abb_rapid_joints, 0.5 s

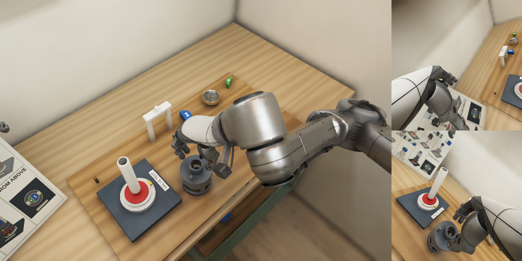R joints 54 34 -49 135 40 -103 63, 535 -30 952, 0 0 -100, 92 39 0, 49, tips 13 18 134, 26 83 135, 7 84 135, -11 43 71. L joints 60 71 -33 114 76 -81 33, 655 309 1091, 0 0 -100, -94 34 0, 104, tips 9 10 133, 25 -112 135, 6 -113 135, -11 -113 131. Torso joints 655. Base. Camera 257 125 1491, 52 -29 -80, -52 -86 -2
T_ROB_R: MoveAbsJ [54.0,34.0,-49.1,134.8,39.8,-102.8,63.5], vmax, fine, tool0;
T_ROB_R: g_MoveTo 49.5;
T_ROB_R: Set_thumb [13.2,17.9,134.2];
T_ROB_R: Set_index [25.8,83.5,135.4];
T_ROB_R: Set_middle [6.6,83.7,135.3];
T_ROB_R: Set_ring [-10.6,43.5,71.0];
T_ROB_L: MoveAbsJ [59.8,71.0,-32.6,113.8,76.3,-80.9,32.9], vmax, fine, tool0;
T_ROB_L: g_MoveTo 103.7;
T_ROB_L: Set_thumb [8.8,9.9,133.1];
T_ROB_L: Set_index [24.9,-112.5,134.8];
T_ROB_L: Set_middle [6.5,-112.6,135.3];
T_ROB_L: Set_ring [-11.4,-113.3,131.3];
Set_torso [654.5];
Set_base [0.0,0.0,0.0];

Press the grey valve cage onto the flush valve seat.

T_ROB_R: MoveAbsJ [52.5,34.0,-50.4,134.2,37.8,-101.3,62.8], vmax, fine, tool0;
T_ROB_R: g_MoveTo 46.0;
T_ROB_R: Set_thumb [14.2,21.9,134.2];
T_ROB_R: Set_index [25.8,81.5,135.4];
T_ROB_R: Set_middle [6.6,81.7,135.3];
T_ROB_R: Set_ring [-10.6,43.5,71.1];
Set_base [0.2,0.0,0.0];
